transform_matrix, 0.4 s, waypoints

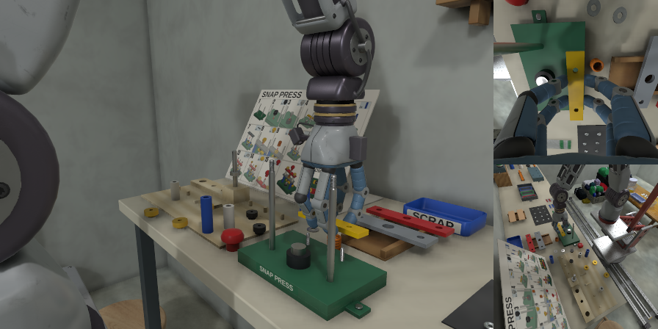R 726 19 897, 0 0 -100, 100 -1 0, 18, tips 19 -16 146, 18 17 146, -18 17 145, -18 -17 146. Camera 325 -316 1104, 57 79 -22, 81 -59 -2
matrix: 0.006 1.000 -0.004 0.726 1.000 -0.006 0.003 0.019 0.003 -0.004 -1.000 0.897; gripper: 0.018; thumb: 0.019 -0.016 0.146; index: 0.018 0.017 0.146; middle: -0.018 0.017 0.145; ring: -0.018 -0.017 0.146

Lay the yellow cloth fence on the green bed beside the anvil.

matrix: 0.006 1.000 -0.005 0.720 1.000 -0.006 0.007 0.026 0.007 -0.005 -1.000 0.882; gripper: 0.003; thumb: 0.019 0.003 0.138; index: 0.018 -0.010 0.133; middle: -0.018 -0.009 0.133; ring: -0.018 0.010 0.133
